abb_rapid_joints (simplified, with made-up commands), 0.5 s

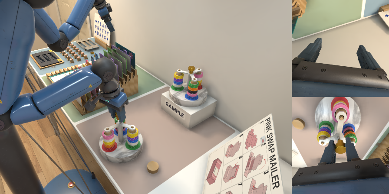R joints 12 -34 143 6 -98 -28, 261 -230 1025, 20 6 -98, -30 95 0, 28. L joints 15 20 115 0 -108 -40, 574 349 1166, 44 11 -89, 36 89 29, 94. Torso joints 832. Base. Camera -50 -795 1573, 50 64 -58, 79 -61 1
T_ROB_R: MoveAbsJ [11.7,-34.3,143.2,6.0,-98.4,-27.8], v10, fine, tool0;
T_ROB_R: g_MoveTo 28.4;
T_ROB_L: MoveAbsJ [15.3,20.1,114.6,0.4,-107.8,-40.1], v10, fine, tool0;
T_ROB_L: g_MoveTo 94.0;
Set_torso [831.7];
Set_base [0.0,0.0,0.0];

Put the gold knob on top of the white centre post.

T_ROB_R: MoveAbsJ [13.1,-34.6,142.7,6.1,-97.7,-29.2], v20, fine, tool0;
T_ROB_R: g_MoveTo 20.5;
Set_base [0.0,-0.1,0.0];
